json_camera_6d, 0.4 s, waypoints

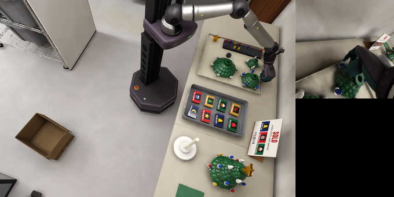R 819 -141 1272, -5 41 91, 36 86 -37, 13, tips 15 27 124, 15 66 125, 7 44 67, -10 40 61, -22 40 55. Base. Camera 1953, 5 -41 -91
{"arm": {"position": [0.819, -0.141, 1.272], "rotation": [0.932, -0.308, 0.190, 0.359, 0.858, -0.368], "gripper": 0.013, "thumb": [0.015, 0.027, 0.124], "index": [0.015, 0.066, 0.125], "middle": [0.007, 0.044, 0.067], "ring": [-0.010, 0.040, 0.061], "little": [-0.022, 0.040, 0.055]}, "base": [0.000, 0.000, 0.000]}

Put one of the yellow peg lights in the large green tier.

{"arm": {"position": [0.792, -0.228, 1.266], "rotation": [0.958, -0.237, 0.159, 0.281, 0.881, -0.381], "gripper": 0.012, "thumb": [0.015, 0.028, 0.124], "index": [0.015, 0.066, 0.125], "middle": [0.007, 0.043, 0.073], "ring": [-0.010, 0.040, 0.064], "little": [-0.021, 0.039, 0.059]}, "base": [0.000, 0.001, 0.000]}
